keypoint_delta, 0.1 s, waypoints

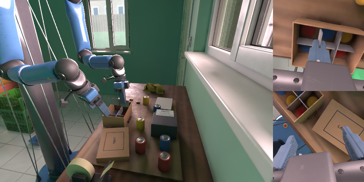R -166 313 554, 31 88 35, 74 0 -67, 94. L -80 367 743, 11 99 -2, -20 0 -98, 1. Base. Camera 1282, 0 38 92, 100 1 0

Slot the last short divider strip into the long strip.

R500500501501499500499500498 L498504500507500503505500495 B500500500
